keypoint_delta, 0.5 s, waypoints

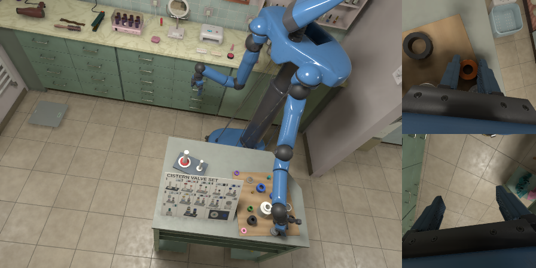R 172 1450 1373, 0 100 0, 50 0 -87, 94. L 687 1411 321, 47 85 -24, -46 0 -89, 33. Base. Camera 2287, 12 83 55, 99 -15 0

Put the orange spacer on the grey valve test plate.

L495450524517499531486499472 B500500500
